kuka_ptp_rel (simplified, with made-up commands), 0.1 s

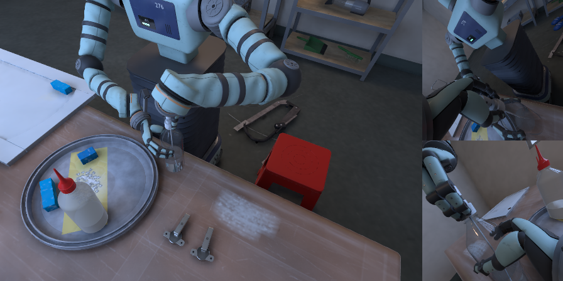R joints 53 4 -59 82 -158 20 -91, 425 271 118, -30 93 -22, 95 30 -1, 57, tips 12 3 105, 18 72 105, 3 73 105. L joints 58 73 -34 102 163 -119 -40, 423 268 204, 1 0 -100, 57 82 0, 20, tips 13 -23 104, 21 -54 105, 6 -57 105. Torso joints 194. Camera 791 564 679, -59 -27 -76, -48 88 5

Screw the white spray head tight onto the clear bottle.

R: GRIP(41.6)
L: GRIP(8.4)
L: SET_thumb({thumb_x 0.0, thumb_y 3.3, thumb_z 0.0})
L: SET_index({index_x 0.0, index_y -2.1, index_z 0.0})
L: SET_middle({middle_x -0.1, middle_y -2.0, middle_z 0.0})
